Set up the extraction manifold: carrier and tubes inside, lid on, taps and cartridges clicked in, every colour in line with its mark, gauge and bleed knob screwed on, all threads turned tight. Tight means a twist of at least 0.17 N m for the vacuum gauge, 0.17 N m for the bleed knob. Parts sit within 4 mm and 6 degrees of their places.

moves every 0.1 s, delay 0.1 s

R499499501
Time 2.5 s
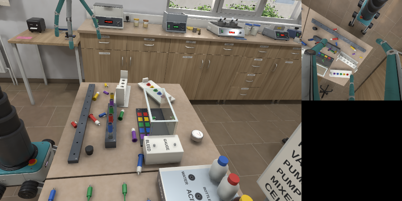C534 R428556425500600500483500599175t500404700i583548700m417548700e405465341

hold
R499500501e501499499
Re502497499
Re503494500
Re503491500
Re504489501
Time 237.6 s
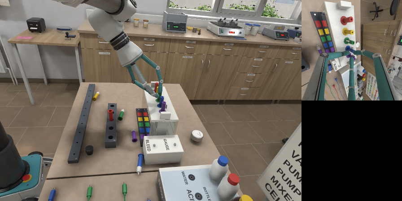C534 R511584382555583494568451445013t500486699i511506700m489507700e444495306

R523492484516532534500t500504500i495497500m504497500
R522495486513531533500t500504501i495497500m504497500
R519498488510529530500t500504501i496498500m505497500
R513501491507523523500t500505500
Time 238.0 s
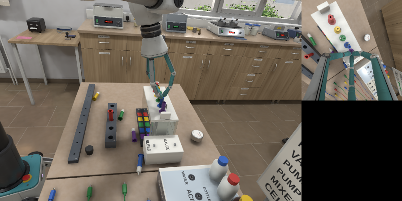C534 R517583377518598497554488417001t500492700i505502700m494503700e446498314

R507504494504515514500t500503499i496498499m503499499
R502505497t500508497i490494496m509495496
R499504499500503502500t500506498i492495497m507496497
hold
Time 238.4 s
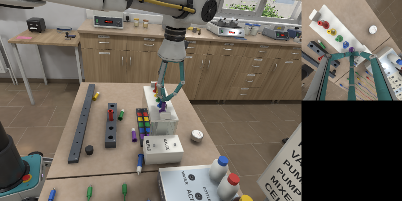C534 R519585375501600501540500409000t500494700i504502700m495503700e447501320

Rt500505498
hold
hold
hold
hold
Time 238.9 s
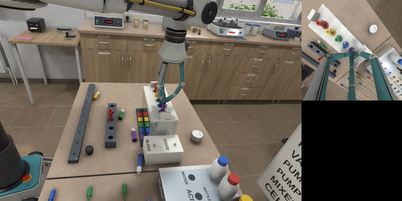C534 R519585375501600500540500408000t500494700i504502701m495503700e447501321

hold
R498497500
Ri493496496
Ri493496497
Rt500504498
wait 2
R498499501
R498501501
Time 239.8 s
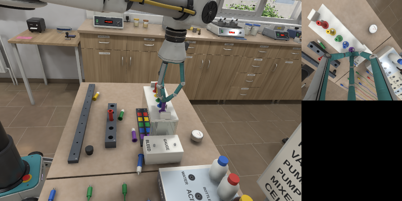C534 R519585375501600500540500408000t500494699i504502700m495503700e447501320

R498504501
R498506500
R498506500m506496497
R498506500
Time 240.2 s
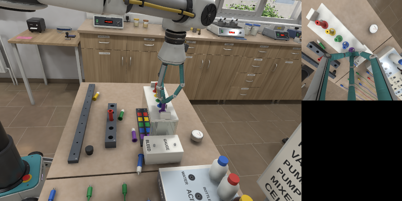C534 R518587375501600500540500408000t500494699i504502700m495502700e447501321

R498508500i493497497
R498510500
R498512500m506497498
R498514500
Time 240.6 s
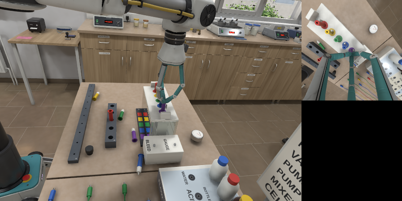C534 R519587375501600501540500408000t500494699i504502699m495502699e447502321

R498517500t500507498i489495497m510495497
R498519500t500509497i488493496m512494496
R500500501500500500500
R499500500500500501500i487493496
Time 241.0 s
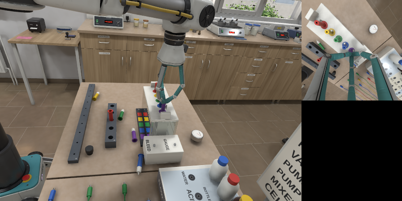C534 R519587375502600501540500408000t500494699i504502698m495502698e447502321

Rt500510497
R498501500t500508498i489494497m511495497
hold
hold
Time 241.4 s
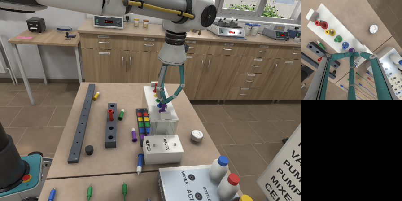C534 R519587375501600501540500408000t500494700i503502700m495502699e447502321

R498501500t500509497i488493495m512494495
R497498500t500506498i492495497m508496497
R497495502t500504498i494496497m506497497
R496494511
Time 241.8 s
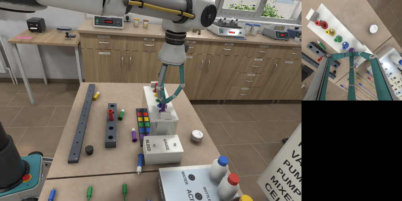C534 R519587375501600501540500408000t500494700i504502700m495502700e447502321

R495494520
R494496525m506497498
R494499524499500500500
R495499517
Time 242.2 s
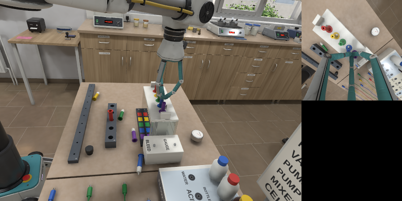C534 R518586382500600501540500408000t500494699i504502700m494503699e448501325

hold
hold
hold
R498499500
hold
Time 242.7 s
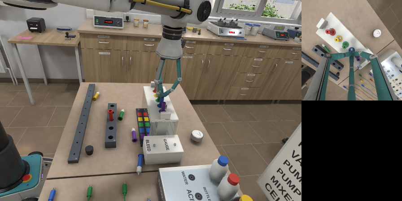C534 R517586384500600500540500408000t500494699i504502700m494503699e448501327

hold
Rt500504499i494497498
R498500500
R498502500
R498504500t500504498
R498505500
R498507500
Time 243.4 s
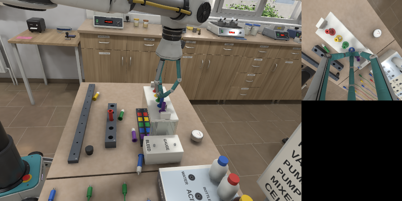C534 R517587384500600500540500408000t500494699i504503700m494503699e448502326

R498509500i494497498
R498511500
R498513500
R498516500m505497498
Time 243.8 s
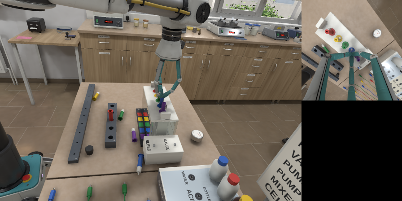C534 R517587384501600500540500408000t500494699i504502699m494502699e448502327

R498518500i494497498m506497498
R498519500t500507498i490494497m510495497
R500500501500500500500t500509497i488493497m512494497
R499500500i488493497
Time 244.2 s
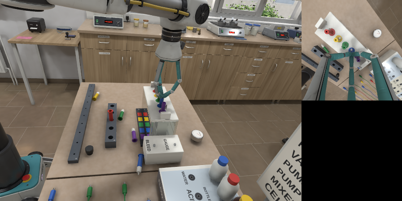C534 R517587384501600501540500408000t500494699i504502698m494502698e448503327

hold
R498501500t500508498i490494497m511495497
Rt500509497i489493496m513495496
Ri488493495
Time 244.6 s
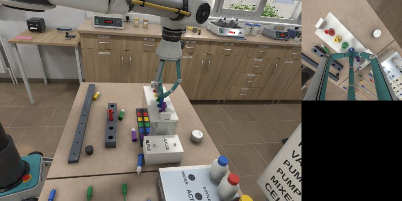C534 R517587384501600501540500408000t500494699i503502699m494502699e448502326

Rm513494495
R498499500500499501500t500505499i494496498m507497498
R498495501
R496494508i494496498m506497498
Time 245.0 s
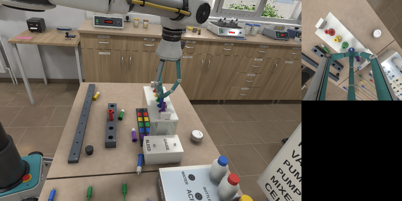C534 R517587384501600501540500408000t500493700i503502700m494502700e448502327

R495494518t500505498i494496497
R493496524
R494498525
R495499519
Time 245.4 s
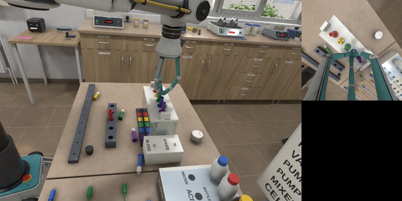C534 R516586389500600501540501409000t500494700i504502700m494502700e449502331

Rt500504498
R497499504
hold
hold
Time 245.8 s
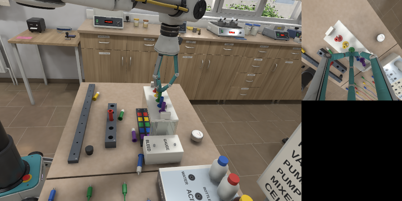C534 R516586393500600501541500409000t500493699i504502700m494502700e449502333

hold
R499500501
R499502501
R498504501
R498505500i494497497
R498506500
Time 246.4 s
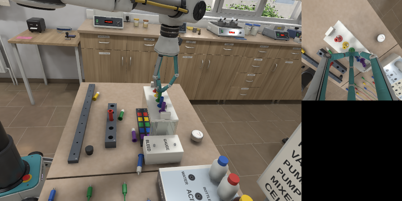C534 R516587393500600501540501409000t500493699i504502700m494502700e449502333

R498509500i494497498
R498511500
R498513500
R498515500
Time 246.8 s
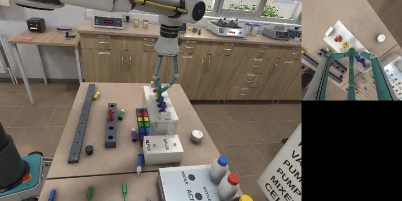C534 R516587393501600501540501408000t500493699i504502699m494502699e449503333

R499517500
R499519500m506497499
R500500501500500500500
R499500501t500507498i491495498m509496498
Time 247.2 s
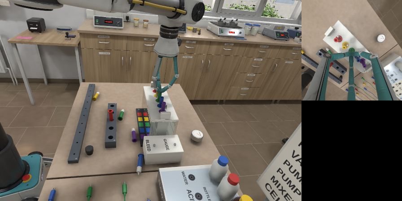C534 R516587393501600501540501408000t500493699i504502698m494501698e449503334

Rt500509497i489494496m512494496
hold
R498501500t500509497i489493496
hold
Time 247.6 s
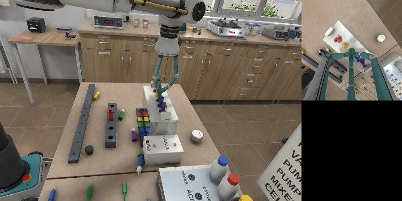C534 R516587393501600501540501408000t500494699i503502699m494501699e449503333

R498501500499500500500t500510497m513495496
R497498500t500505499i494496498m507498498
R497495500t500504499i495497498
R496493507m506497498
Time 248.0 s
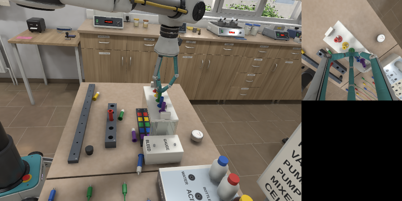C534 R516587393501600500540500408000t500494700i503502700m494502699e449502333

R495493517
R494496524
R494499525
R495500519
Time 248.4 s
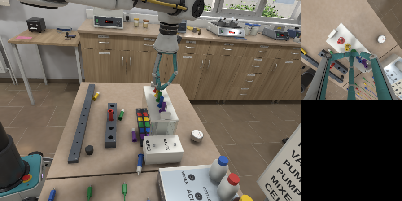C534 R515586398500600500540500408000t500494700i504503700m494502700e449502338

Rt500504498
R497499504
hold
hold
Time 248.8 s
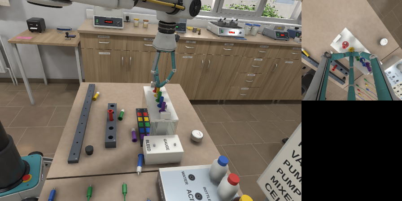C534 R514586402501600500540500408000t500494699i504503700m494502700e449502340

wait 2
R499500500
R499502501
R498504501
R498505501
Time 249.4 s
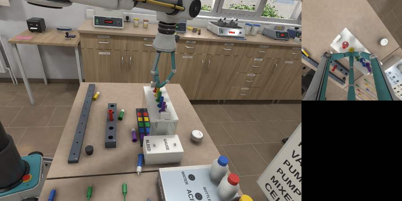C534 R515587402501600500540500408000t500493699i504503700m494502700e449502340

R498507500
R498509500
R498511501
R498514501
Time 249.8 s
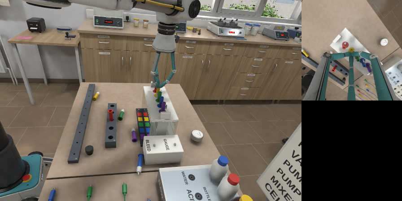C534 R514587402501600501540500408000t500493699i504502699m494502699e449503340

R498516501t500507498i490494497m510495497
R498518500
R498519500t500508497i489493496m511495496
R500500501t500509497i488493496m512494496
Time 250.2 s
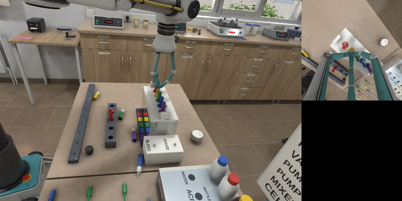C534 R514587402501600501540500408000t500493699i503502698m494502698e449503341

R499500501
Rt500510497m513495497
Ri488492496
hold
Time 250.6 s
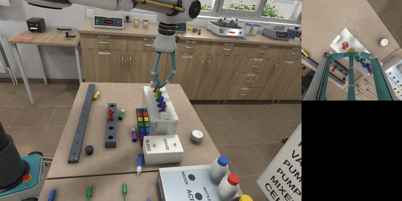C534 R515587402501600500540500408000t500494699i503503699m494501699e449503341

Rt500508497i490493496m511495496
R497500500t500509497i489492495m513494495
R497497500t500505499i494495498m507498498
R497494503i495496498
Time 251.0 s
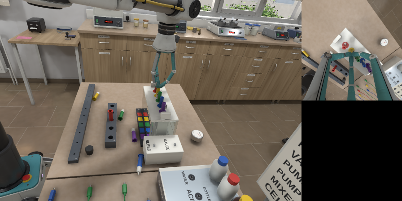C534 R515587402501600500540500408000t500494700i503502700m494502700e449503340

R495493513t500505498
R494494522m507497497
R493497526
R495499522t500504498
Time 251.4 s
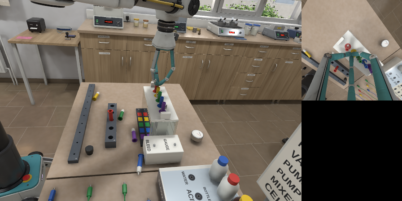C534 R514586407500600500540500408000t500494699i504503700m494502700e449502345

R496500514
hold
Rm506497498
hold
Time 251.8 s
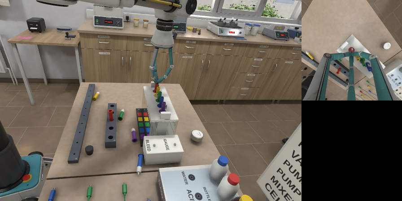C534 R513586410501600500540500408000t500494699i504503700m494502700e449502348

hold
R498499501
R498500501
R497502501
R497504500
R498506500
R498507500
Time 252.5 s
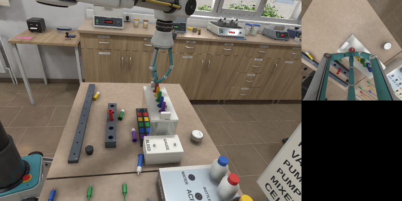C534 R513587411501600500540500408000t500493699i503502700m494502700e449503348

R498509500
R498512500i495496498
R498514500
R498516500
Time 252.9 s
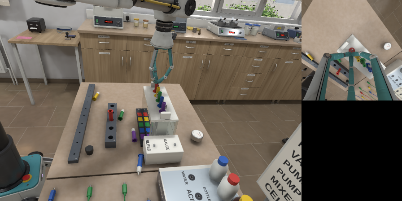C534 R513587411501600501540500408000t500493699i504502699m494501699e449503348

R498518500
R498520500
R500500501
R499500501m506498499
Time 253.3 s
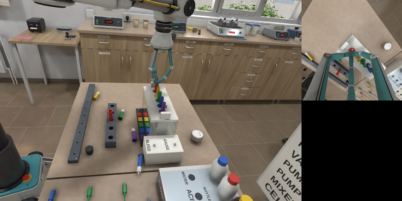C534 R513587411502600501540500408000t500493699i504502698m494501698e449504349

hold
R498501500
hold
Rm506497498
